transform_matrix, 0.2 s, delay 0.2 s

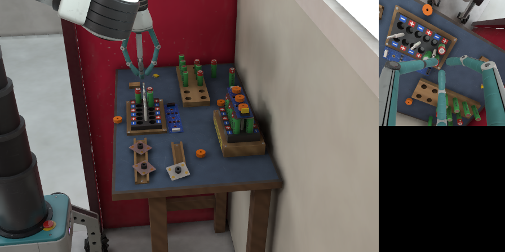R 432 38 115, 0 0 -100, 6 100 0, 19, tips 0 -15 199, 14 8 199, -14 8 199. Camera 410 -1320 804, 10 83 -55, 99 -12 -1
matrix: -0.998 0.058 0.005 0.432 0.058 0.998 0.001 0.038 -0.004 0.001 -1.000 0.115; gripper: 0.019; thumb: 0.000 -0.015 0.199; index: 0.014 0.008 0.199; middle: -0.014 0.008 0.199

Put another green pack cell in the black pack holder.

matrix: -0.957 0.289 0.002 0.522 0.289 0.957 -0.001 0.092 -0.002 0.000 -1.000 0.127; gripper: 0.021; thumb: 0.000 -0.016 0.199; index: 0.014 0.009 0.200; middle: -0.014 0.009 0.199
